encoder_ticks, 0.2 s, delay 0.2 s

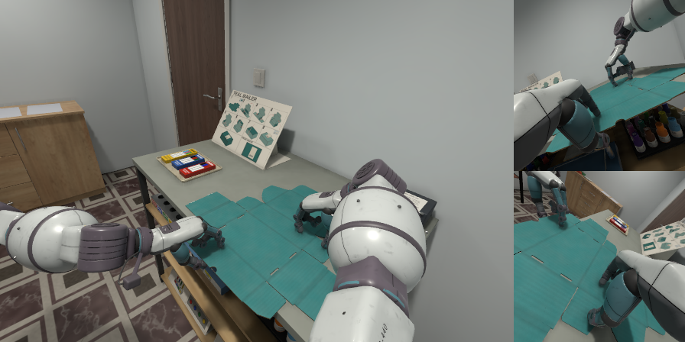R joints 78 23 -48 59 86 -84 -72, 831 -122 23, 0 0 -100, -8 100 0, 40, tips 21 16 153, 22 98 154, 8 54 93. L joints 33 33 -53 128 -27 -68 71, 578 20 6, 51 -15 -85, -86 -4 -51, 27, tips 21 -25 153, 22 -91 155, 8 -54 93. Torso joints 499. Base. Camera 347 -378 509, 61 63 -48, 74 -67 5
2933,2315,1503,2722,3022,1096,1225,40,21,16,153,22,98,154,8,54,93,2420,2429,1442,3506,1736,1274,2860,27,21,-25,153,22,-91,155,8,-54,93,499,0,0,2048

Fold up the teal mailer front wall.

2934,2311,1496,2716,3012,1100,1226,45,22,16,153,21,108,155,8,54,94,2467,2426,1458,3543,1798,1224,2820,27,22,-25,153,22,-90,155,8,-55,93,498,0,0,2048
